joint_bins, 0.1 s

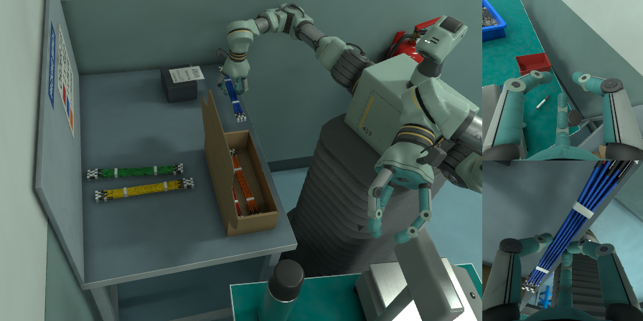R joints 122 104 -112 124 -136 126 -5, 261 -511 66, 1 0 -100, -95 32 -1, 20, tips 0 -26 145, 7 12 140, -7 12 140. L joints 147 38 -107 108 -151 126 -3, 524 295 492, 75 49 -45, 66 -43 62, 36, tips 0 26 147, 23 -13 147, -22 -13 147. Torso joints 269. Base. Camera 969 442 1077, -41 -50 -76, -83 55 9

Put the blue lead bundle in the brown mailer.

132 114 130 130 138 129 143 9 128 128 128 128 128 128 128 128 128 128 128 128 128 128 128 128 64 128 128 128 128 128 128 128 128 128 128 128 128 128
